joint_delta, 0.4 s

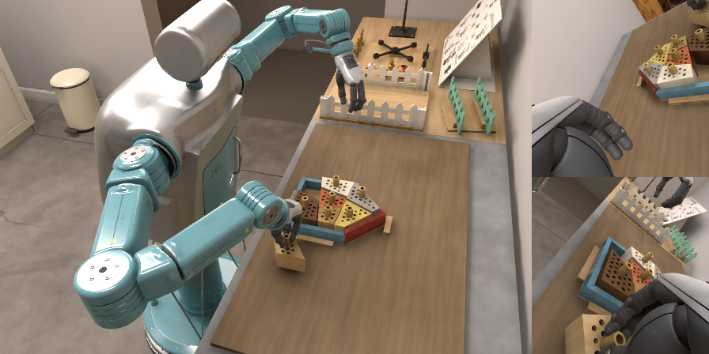R joints 112 72 -94 134 103 -55 -15, 399 -179 95, 0 0 -100, 26 97 0, 9, tips 16 34 124, 24 58 125, 7 57 125. L joints 128 84 -91 128 103 -68 3, 440 282 179, 0 0 -100, -73 68 0, 32, tips 15 -23 124, 24 -70 125, 7 -70 125. Torso joints 175. Base. Camera 637 -829 845, -30 71 -63, 94 33 -7

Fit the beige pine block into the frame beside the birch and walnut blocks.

R532494537491550458509491t500509498i499497499m499495498 L500500500500500500500499t500500500i500500500m500500500 B500500500
